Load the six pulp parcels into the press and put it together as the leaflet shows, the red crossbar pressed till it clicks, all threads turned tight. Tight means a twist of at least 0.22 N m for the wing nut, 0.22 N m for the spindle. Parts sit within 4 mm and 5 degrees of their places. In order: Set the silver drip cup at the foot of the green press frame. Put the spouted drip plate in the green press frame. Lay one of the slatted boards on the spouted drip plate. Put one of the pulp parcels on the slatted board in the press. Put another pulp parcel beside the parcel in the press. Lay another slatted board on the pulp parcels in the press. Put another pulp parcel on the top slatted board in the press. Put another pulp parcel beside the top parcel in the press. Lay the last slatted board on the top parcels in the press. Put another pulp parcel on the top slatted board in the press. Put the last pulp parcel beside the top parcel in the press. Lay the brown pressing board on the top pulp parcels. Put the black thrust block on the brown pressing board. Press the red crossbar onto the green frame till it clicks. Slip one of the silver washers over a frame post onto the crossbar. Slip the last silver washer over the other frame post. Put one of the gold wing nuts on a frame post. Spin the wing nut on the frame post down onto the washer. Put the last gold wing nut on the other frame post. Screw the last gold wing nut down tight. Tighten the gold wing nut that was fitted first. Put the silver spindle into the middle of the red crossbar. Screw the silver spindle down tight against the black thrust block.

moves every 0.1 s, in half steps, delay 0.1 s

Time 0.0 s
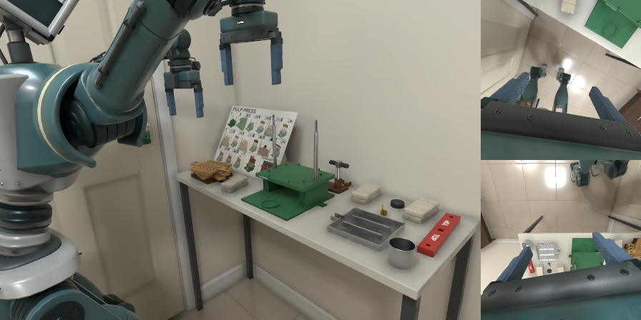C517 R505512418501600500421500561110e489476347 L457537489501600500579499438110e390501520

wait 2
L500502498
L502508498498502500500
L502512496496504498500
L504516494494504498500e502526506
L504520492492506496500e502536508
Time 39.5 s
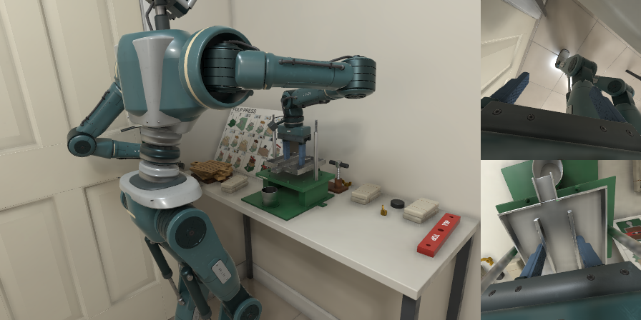C517 R542587510500600500436500577056e568515442 L425635540504599490583492445110e363556507

R500498500
hold
hold
R496512500500502500500
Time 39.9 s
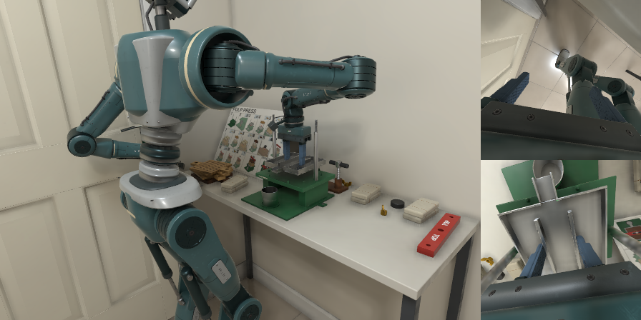C517 R542587510500600500436500577056e568515442 L425635540504599490583492445110e363556507

R494526498502504500500
R494528498
R496522498
R498518500
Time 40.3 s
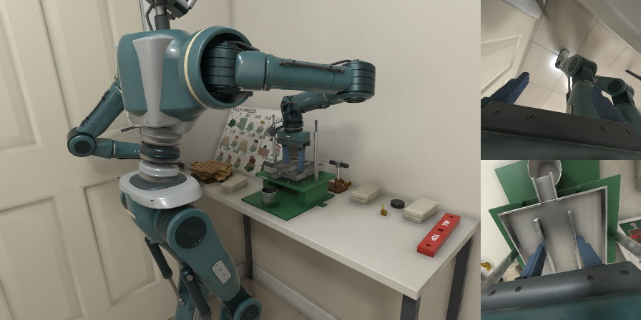C517 R541592510500600501437499578056e568517442 L425635540504599491583492445110e363556507

R500516500
R500510500
hold
R500500500500500500500
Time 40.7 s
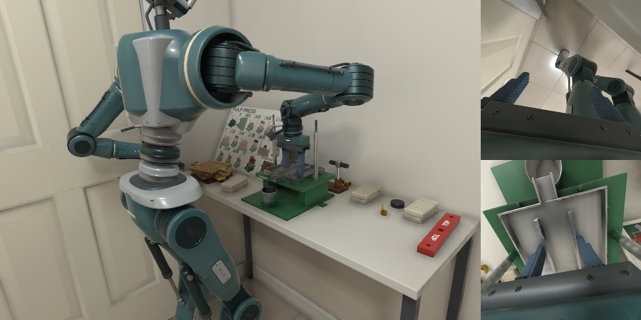C517 R541595509501600500437500578056e567519443 L425635540504599491583492445110e363556507

hold
R500500500
R500502500500500500513
hold
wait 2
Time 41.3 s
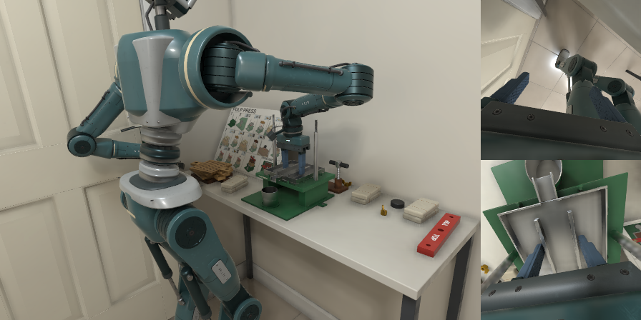C517 R541595509501600500437500578069e567519443 L425635540504599491583492445110e363556507

R498496500500500500489
R496474498500504502500
R490450494498510504500
R467444481494524510500e504474494
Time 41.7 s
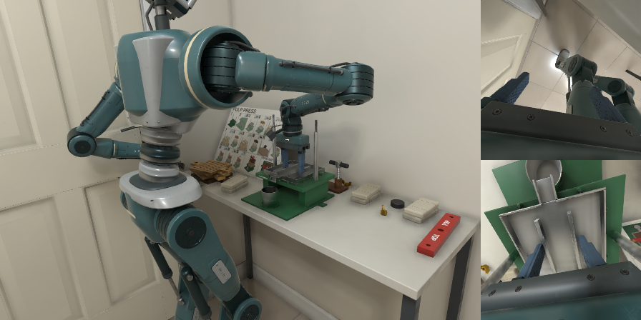C517 R541591509500600500439500579058e568517442 L425635540504599490583492445110e363556507

R443448472489538518500e504478492
R429458474487546524500
R424468482487548526500
R422478494491548526500
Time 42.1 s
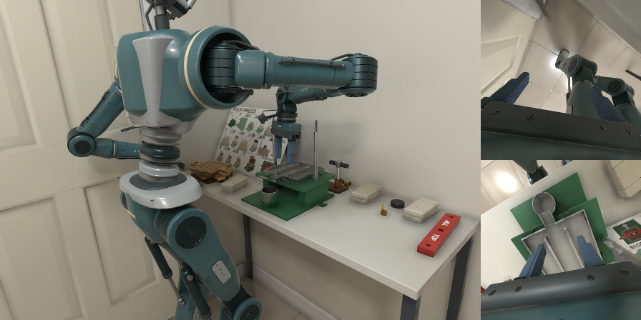C517 R530582505488599495459499591058e568514441 L425635540504599491583492444110e363557507

R420486508493550526500
R417494522495550528500
R417498536499550528500
R417504546503548528500
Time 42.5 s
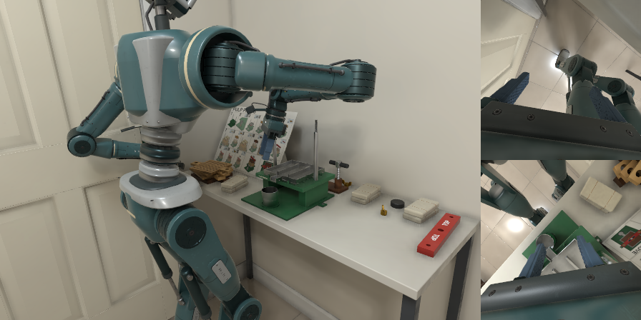C517 R511578507465593500500500600058e567520443 L425635540504599491583492445110e363556507

R414510558505548528500
R418518566507548526500
R420522574509548524500e477546535
R424524582511546522500
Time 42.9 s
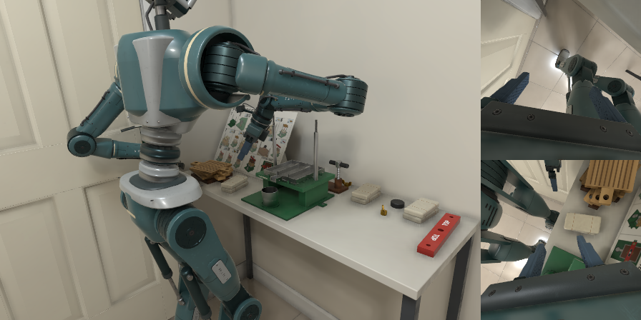C517 R493581520450584519535500594058e563530449 L425635540504599491583492445110e363556507

R430524586513544520500
R439526588513542520500
R449528593515540518500
R467532597514534512500
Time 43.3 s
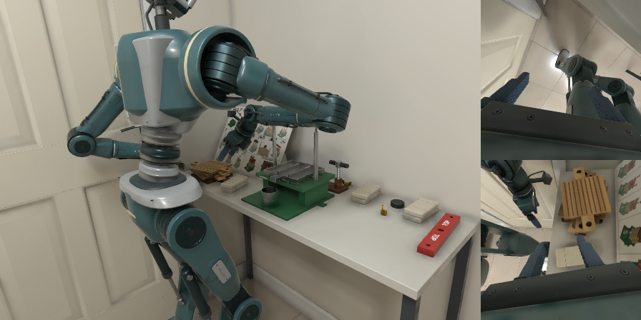C517 R480585536446575539560501580058e556539456 L425635540504599491583492444110e363556507

R487530596512526508500
R508524578508516504500
R519520553
R517510527
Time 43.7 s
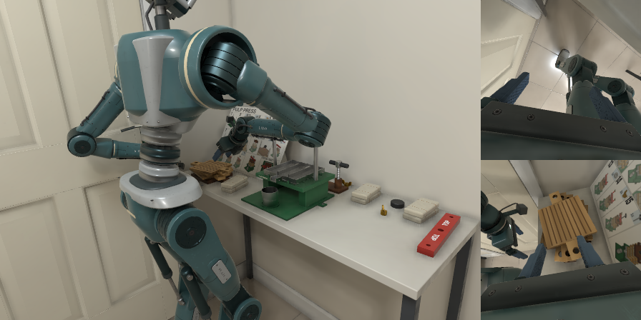C517 R476592556450567555574501567058e546549465 L425635540504599491583492445110e363556507

R508504510
hold
hold
R502522500500502500496
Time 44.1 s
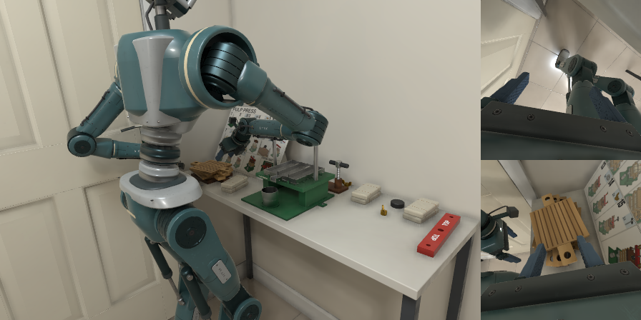C517 R478593558450567555574500567058e546549465 L425635540504599491583492445110e363556507

R504542502
R504548502500502500500e490512500
R502542502
R502536502
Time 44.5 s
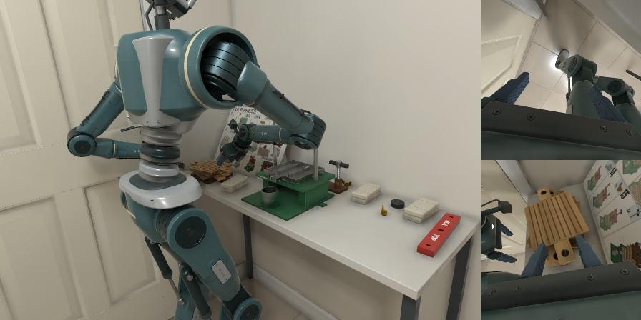C517 R479600559451567556575500566054e544551465 L425635540504599491583492445110e363556507

R500532500
R500518500
hold
hold
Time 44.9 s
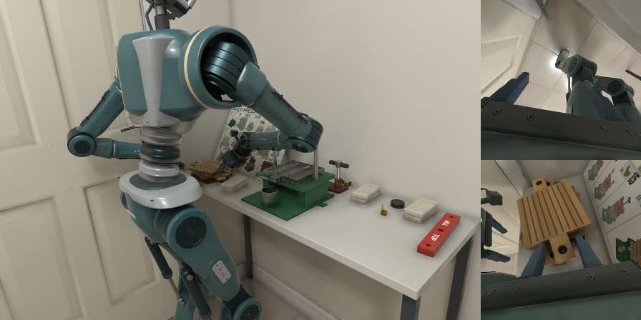C517 R479606559451567556575500566054e542553465 L425635540504599491583492445110e363556507

R500502500500502500460
R500502500500502500460
R500500500500500498460
R502500500500500498460
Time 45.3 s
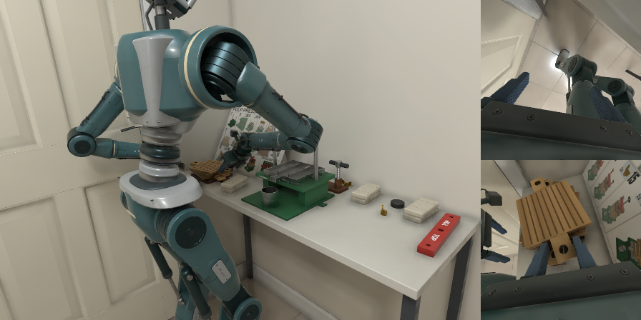C517 R479606559452567556576500565037e542553465 L425635540504599491583492445110e363556507

R502500500500500500490
R500500500500500500490
R500500500500500500490
R500500500500500500490
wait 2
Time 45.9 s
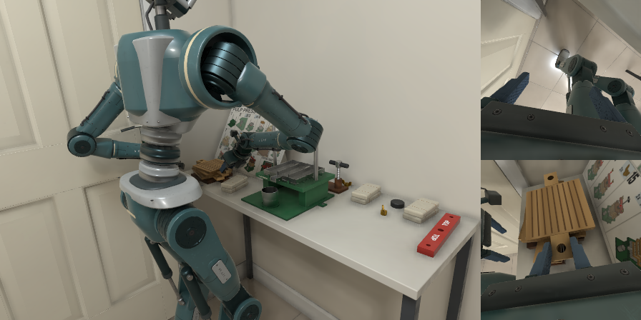C517 R479606559452567556576500565034e542553465 L425635540504599491583492445110e363556507

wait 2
R500472496
R500442490
R501414478
R501402464
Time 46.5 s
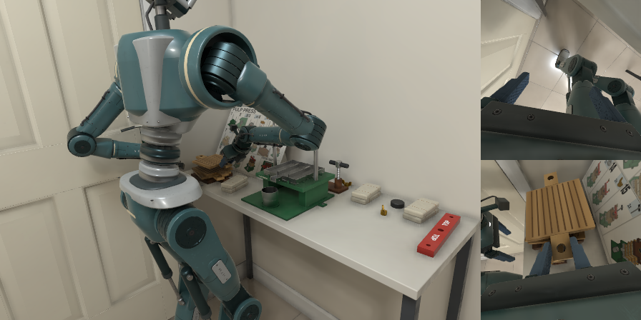C517 R479598557452567556576500565034e544551464 L425635540504599490583492445110e363556507

R503394460500502502500e541462479
R503392458
R503394458
R503396456
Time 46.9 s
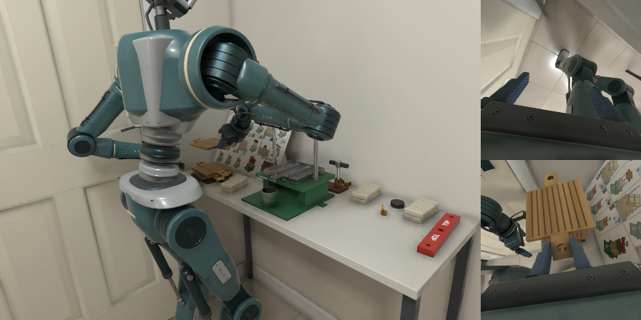C517 R480575548453567557577500564034e552544460 L425635540504599490583492445110e363556507

R509398454
R515400450502502502500
R528406443e537446457
R540416437
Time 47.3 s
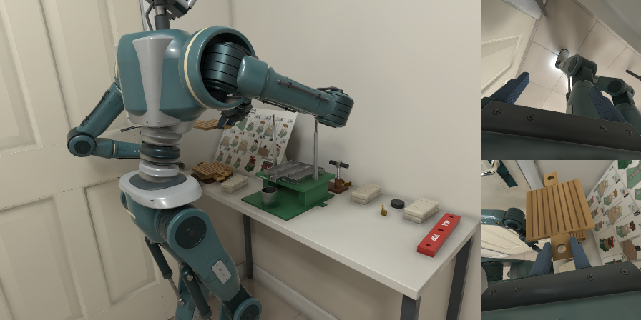C517 R483551536453567557577500564034e561531453 L425635540504599490583492445110e363556507

R554430434
R564444430
R574460428500502500500
R582474428
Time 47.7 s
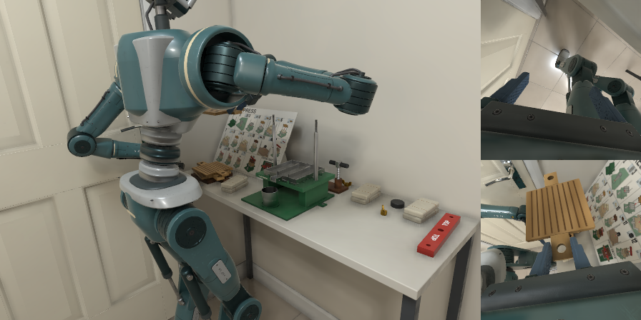C517 R494540523453567557577500564034e566524439 L425635540504599490583492444110e363556507

R588490428500500502500
R590500433
R592504433
R594506433500502500500
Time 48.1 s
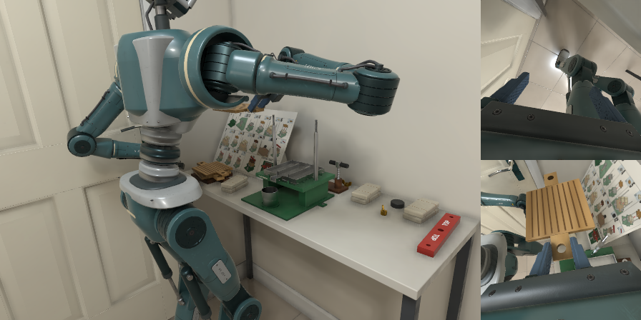C517 R513538507453567557577500564034e565519411 L425635540504599490583492445110e363556507

R594506433
R594506435
R594506435
R588506436
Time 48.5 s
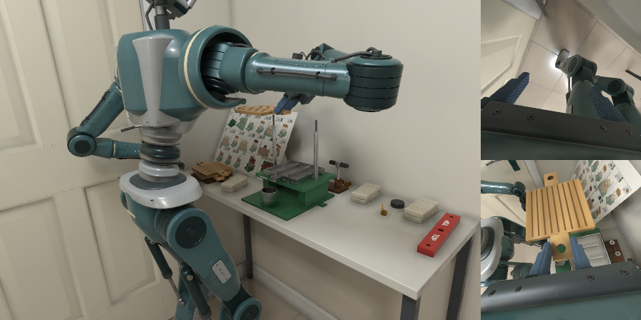C517 R532539493453567557578500563034e556513389 L425635540504599490583492445110e363556507

R572506446
R553504461
R529502481
hold
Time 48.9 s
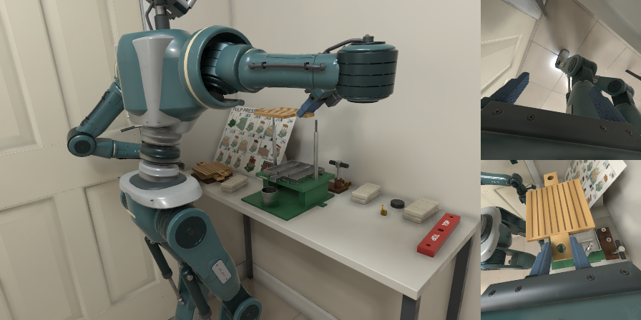C517 R546540482453567558578500563034e549508379 L425635540504599491583492445110e363556507

hold
R500500500
R502500502
R514500516
R525502533
